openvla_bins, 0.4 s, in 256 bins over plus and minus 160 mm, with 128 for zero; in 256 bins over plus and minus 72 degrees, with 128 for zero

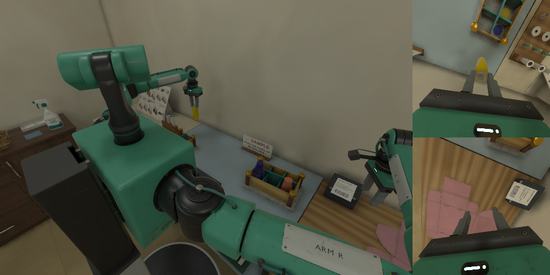R 535 187 612, 6 82 56, 25 -56 79, 52. L -75 -210 1218, 7 82 57, -84 -26 48, 28. Base. Camera 772, -6 -82 -56

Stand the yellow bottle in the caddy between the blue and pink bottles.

128 128 128 128 128 128 120 165 148 79 127 117 121 42 128 128 128
